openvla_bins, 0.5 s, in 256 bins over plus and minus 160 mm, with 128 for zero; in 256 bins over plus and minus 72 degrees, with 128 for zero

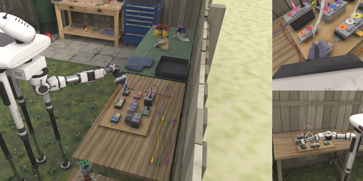R -87 -20 1969, 55 82 -14, -72 38 -59, 10. Base. Camera 1984, 4 -82 -57

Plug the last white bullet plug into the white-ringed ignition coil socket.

128 133 132 128 128 128 0 128 128 128
